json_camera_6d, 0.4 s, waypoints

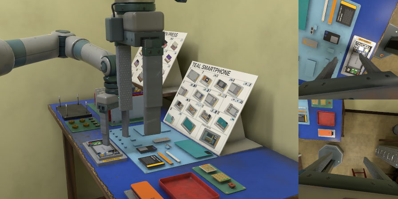R -20 24 573, 1 97 25, 35 23 -91, 128. L -118 135 1212, 1 97 26, -61 21 -76, 88. Base. Camera 1285, -2 -97 -25
{"right": {"position": [-0.020, 0.024, 0.573], "rotation": [0.937, -0.101, 0.334, 0.348, 0.231, -0.909], "gripper": 0.128}, "left": {"position": [-0.118, 0.135, 1.212], "rotation": [0.792, 0.151, -0.591, -0.610, 0.209, -0.764], "gripper": 0.088}, "base": [0.000, 0.000, 0.000]}

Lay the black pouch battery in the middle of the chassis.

{"right": {"position": [-0.020, 0.024, 0.572], "rotation": [0.937, -0.101, 0.333, 0.348, 0.233, -0.908], "gripper": 0.128}, "left": {"position": [-0.038, 0.155, 1.133], "rotation": [0.998, -0.031, 0.056, 0.062, 0.254, -0.965], "gripper": 0.088}, "base": [0.000, 0.000, 0.000]}
